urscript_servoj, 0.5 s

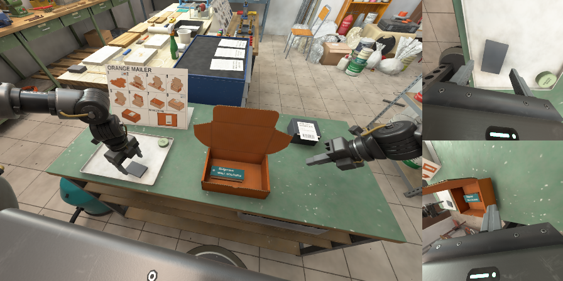R joints 97 61 -106 116 -47 13 -32, 483 -251 170, 12 57 -81, 4 -82 -57, 0. L joints 100 61 -123 119 -66 -7 45, 405 407 63, 0 0 -100, 98 -19 0, 79. Torso joints 762. Base. Head 12 50. Camera 126 16 633, 63 13 -77, 21 -98 0
servoj([1.6984, 1.0592, -1.8496, 2.0320, -0.8143, 0.2186, -0.5519]) # right
rq_move(255) # right
servoj([1.7434, 1.0586, -2.1500, 2.0806, -1.1519, -0.1276, 0.7785]) # left
rq_move(72) # left
set_torso([0.762])
set_base([0.000, 0.000, 0.0000])
set_head([0.2092, 0.8735])

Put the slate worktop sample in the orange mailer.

servoj([1.6980, 1.0581, -1.8498, 2.0310, -0.8142, 0.2187, -0.5518]) # right
servoj([1.6657, 1.0437, -2.1567, 2.0194, -1.0921, -0.1660, 0.7308]) # left
